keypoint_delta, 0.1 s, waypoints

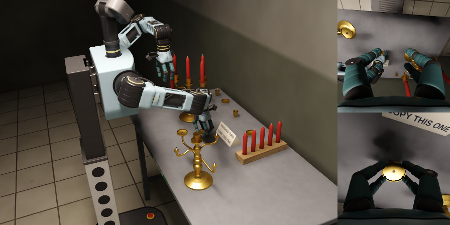R 113 1004 1539, 0 100 1, 57 0 -82, 30, tips 19 -22 130, 19 24 131, -19 26 131, -19 -25 131. L -63 689 1567, 0 100 0, -40 0 92, 50, tips 19 33 131, 19 -33 131, -19 -33 131, -19 33 131. Base. Camera 1828, -3 50 87, 100 7 0

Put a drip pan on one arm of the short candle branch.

R510426436507500486492500509t500511497i500481494m500480494r500519494 L500500499498500505502500497t500500500i500499500m500499500r500501500 B501500500
